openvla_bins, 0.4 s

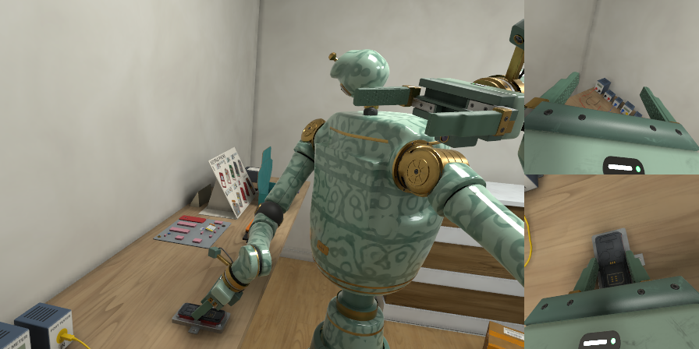R -158 349 923, -67 67 32, 24 -22 95, 50. L 143 -70 374, -94 9 -32, -33 -40 86, 110. Base. Camera 608, 6 -97 -24

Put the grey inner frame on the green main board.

128 127 128 128 128 128 150 128 128 128 128 128 128 255 128 128 128
